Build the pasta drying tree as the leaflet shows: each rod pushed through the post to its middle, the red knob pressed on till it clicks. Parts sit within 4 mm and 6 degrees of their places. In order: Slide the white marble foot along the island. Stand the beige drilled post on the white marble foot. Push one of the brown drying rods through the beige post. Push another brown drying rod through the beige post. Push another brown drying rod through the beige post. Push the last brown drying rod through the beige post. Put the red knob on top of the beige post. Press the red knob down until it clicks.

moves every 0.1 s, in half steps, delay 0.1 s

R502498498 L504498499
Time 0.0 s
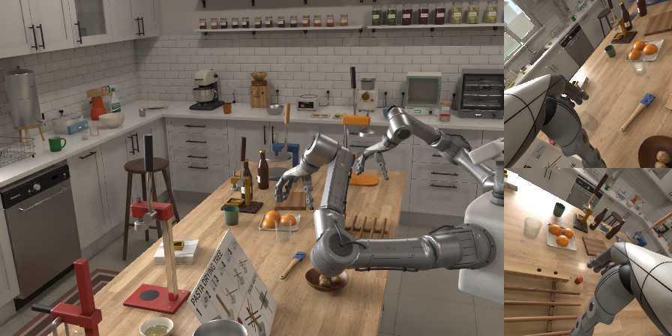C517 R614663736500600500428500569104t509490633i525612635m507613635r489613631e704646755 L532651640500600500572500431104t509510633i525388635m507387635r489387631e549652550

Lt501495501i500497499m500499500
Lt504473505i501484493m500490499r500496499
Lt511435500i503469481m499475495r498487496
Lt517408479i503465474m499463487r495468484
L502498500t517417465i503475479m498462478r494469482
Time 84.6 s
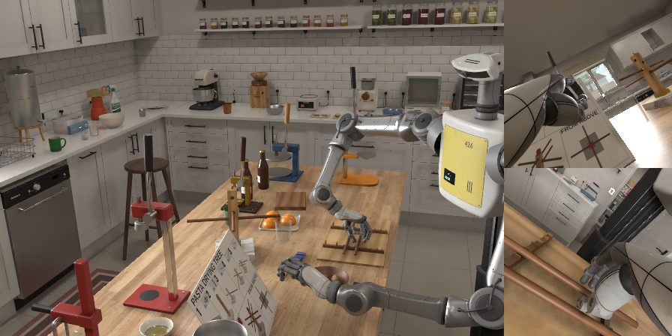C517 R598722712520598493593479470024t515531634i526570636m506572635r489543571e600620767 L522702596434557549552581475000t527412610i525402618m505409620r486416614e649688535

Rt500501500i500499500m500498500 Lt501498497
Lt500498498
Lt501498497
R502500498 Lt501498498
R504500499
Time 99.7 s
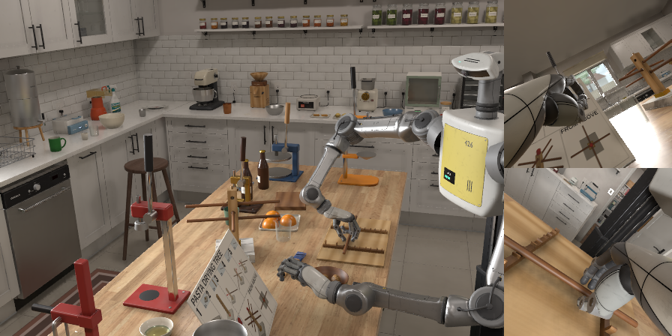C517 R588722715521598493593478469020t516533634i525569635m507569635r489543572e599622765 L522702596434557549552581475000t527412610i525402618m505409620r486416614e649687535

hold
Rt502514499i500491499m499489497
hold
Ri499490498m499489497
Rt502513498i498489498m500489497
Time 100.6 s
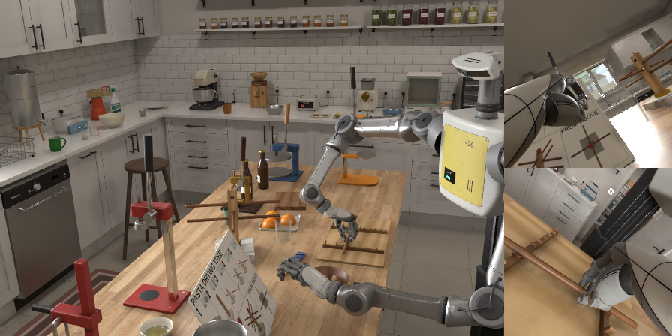C517 R588722715521598493593478469006t516538636i525561636m507561635r489543572e599622765 L522702596434557549552581475000t527412610i525402618m505409620r486416614e649687535

Rt507534486
hold
hold
R504496499
R502490498
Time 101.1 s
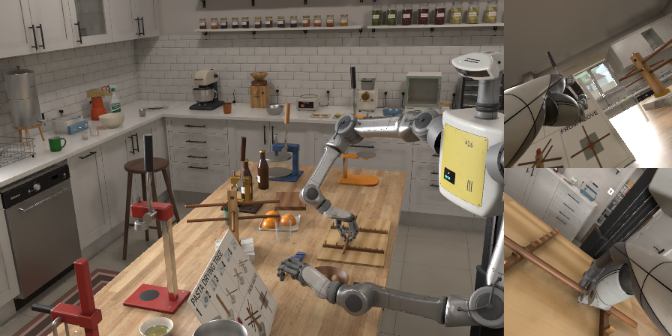C517 R588722715521598493593478469006t516539636i525561635m508561634r489543572e599622765 L522702596434557549552581475000t527412610i525402618m505409620r486416614e649687535

R502474498
R502458498
R502446498
R502440498
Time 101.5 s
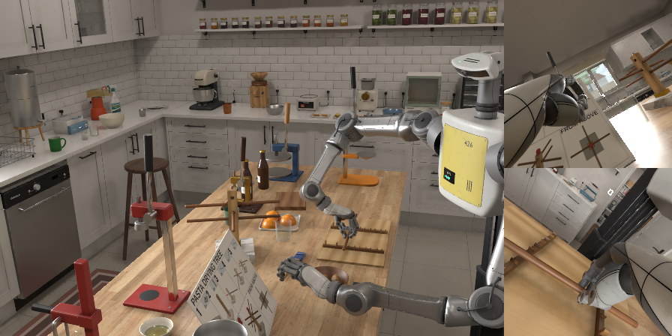C517 R588717715520598493593478469006t516539636i525561635m508561634r489543572e600619766 L521702596434557549552581475000t527412610i525402618m505409620r486416614e649687535

R502450498
R502464498
R502482498
hold
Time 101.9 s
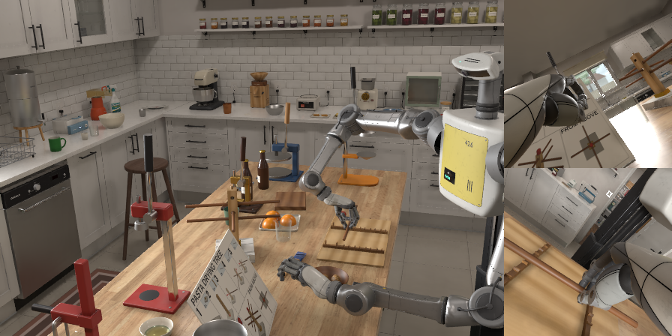C517 R588707715520598493593479469006t516539636i525561635m508561634r489543572e602612768 L522702596434557549552581475000t527412610i525402618m505409620r486416614e649687535

hold
R500488500500506498500 Lt501497498
R493476505498514498500 Lt501498498
R484458511496528497500 Lt501497497
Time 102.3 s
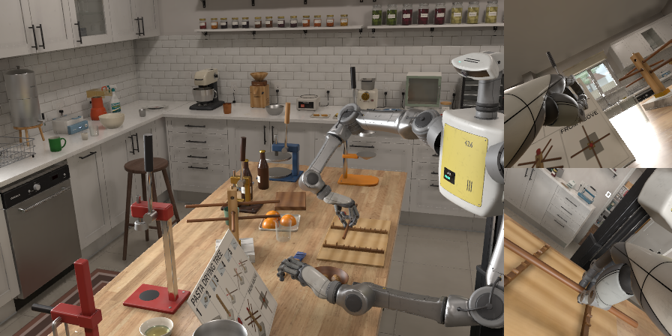C517 R587705715521597492592477467006t516539636i525561635m508561634r489543572e603611769 L521702596434557549552581475000t527412610i525402618m505409620r486416614e649687535

R477442514495538497500 Lt501498498
R469428514493548496500 Lt501498497
R463420511491552496500 Lt501498498
R458418506491554496500 Lt501498497
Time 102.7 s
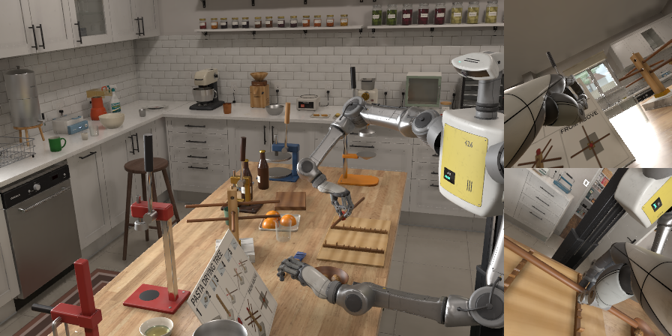C517 R581693718520596482578474443006t516539636i525561635m508561634r489543572e611603774 L522702596434557549552581475000t527412610i525402618m505409620r486416614e649687535

R453418501491554496500 Lt501498498
R449422498491556496500
R444424495491556496500
R438428494492556498500
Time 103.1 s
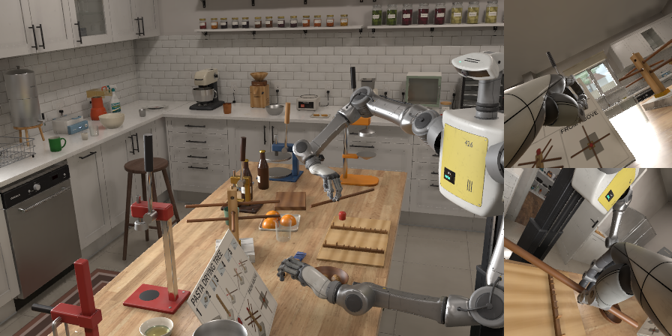C517 R572678718514595471554468422006t516539636i525561635m508561634r489543572e616596776 L522702596434557549552581475000t527412610i525402618m505409620r486416614e649687535

R434430493492554498500
R429438496490554498500
R423444499490556500500
R418454502492556500500
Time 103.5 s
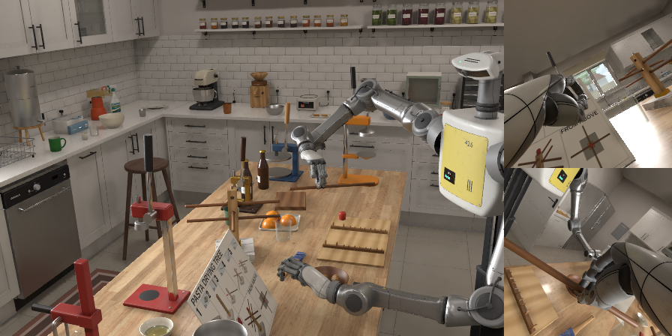C517 R558664717503593462520462410006t516539636i525561635m508561634r489543572e621590777 L522702596434557549552581475000t527412610i525402618m505409620r486416614e649687535

R417462508492556500500
R415470516492556500500
R412476523494556501500
R410484533495556503500
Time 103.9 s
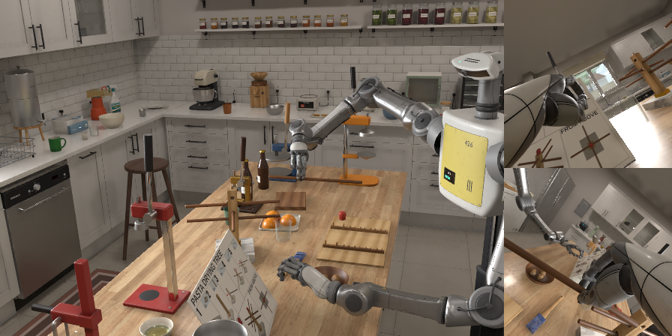C517 R537656720487590459479457412006t516539636i525561635m508561634r489543572e623587778 L522702596434557549552581475000t527412610i525402618m505409620r486416614e649687535

R407492539495558503500
R407498547495558503500e485508495
R406504553495556503500e483514495
R404508561497556504500
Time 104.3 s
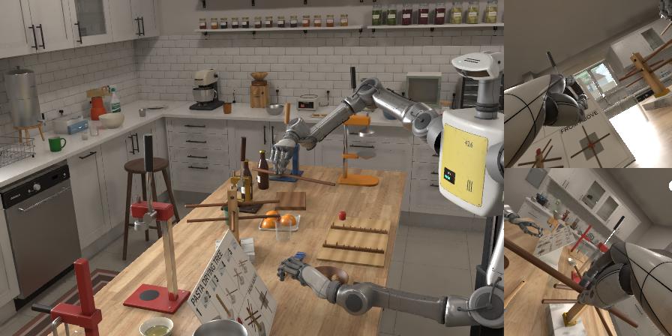C517 R516655730471588464448453429006t516539636i525561635m508561634r489543572e621589777 L522702596434558549552581475000t527412610i525402618m505409620r486416614e649688535

R405514567497558504500
R408518574497556504500
R407522578499556504500
R407524579501556504500
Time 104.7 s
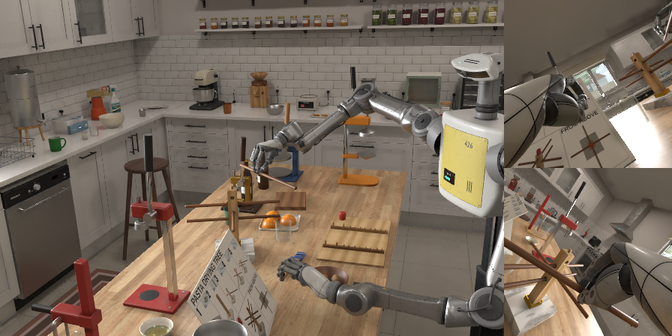C517 R496658746458587475425451455006t516539636i525561635m508561634r489543572e616597776 L522702596434558549552581475000t527412610i525402618m505409620r486416614e649688535

R410528582502554502500
R421526580502548502500
R430524574502544502500
R450520555502534502500
